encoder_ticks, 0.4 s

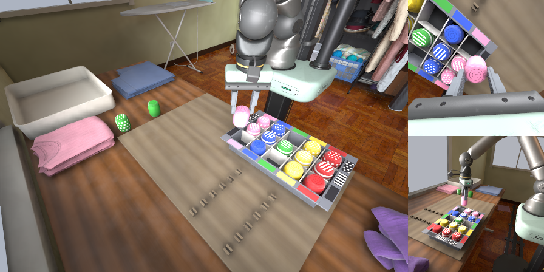R joints 18 32 45 112 -30 49 -1, 485 143 146, 0 0 -100, 70 -71 0, 41. Torso joints 503. Camera 862 387 450, -49 -53 -69, -73 69 -1
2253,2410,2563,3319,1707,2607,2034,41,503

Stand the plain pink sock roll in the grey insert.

2202,2458,2550,3284,1671,2603,2083,31,503
